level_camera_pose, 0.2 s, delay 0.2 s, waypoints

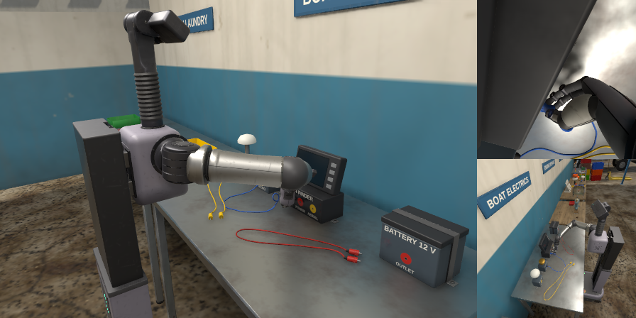R 158 563 1220, -10 35 93, -8 93 -35, 5, tips 10 32 103, 21 47 105, 4 52 106, -8 37 47. Base. Camera 1433, -1 31 95, 100 5 0
R539641555490535593492593465005t500500500i500500500m500500500r500500500 B500500500

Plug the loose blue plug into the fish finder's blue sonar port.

R542640557491534594493594466000t506526487i496486493m500482491
